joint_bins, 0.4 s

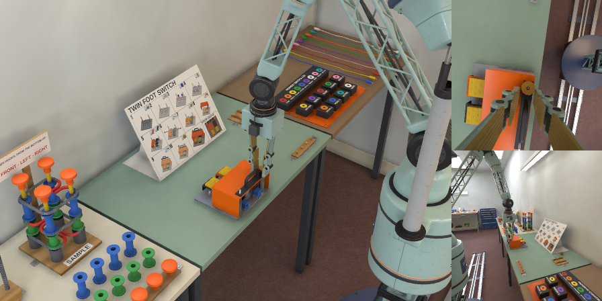R joints -17 29 134 -2 17 109, 539 157 130, 0 -1 -100, -100 1 0, 32. Torso joints 154. Base. Camera -326 1623 1443, 46 -66 -59, -82 -57 1

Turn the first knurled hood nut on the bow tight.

135 127 130 128 127 122 47 128 128 128 128
